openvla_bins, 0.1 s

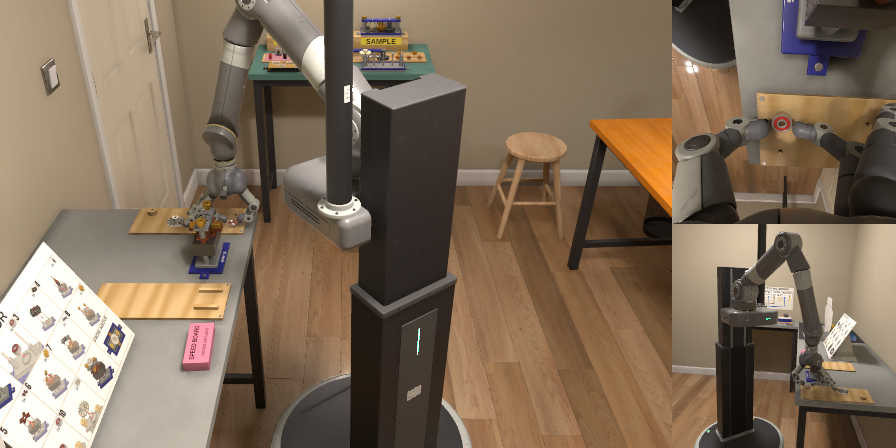R -303 -9 1909, 1 85 53, -100 0 2, 27, tips 0 -30 158, 30 122 159, 0 21 160, -30 123 159. Base. Camera 1863, -1 -84 -54

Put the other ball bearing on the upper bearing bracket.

128 129 129 128 128 128 32 128 129 128 128 128 128 128 127 128 128 128 128 128 128 128
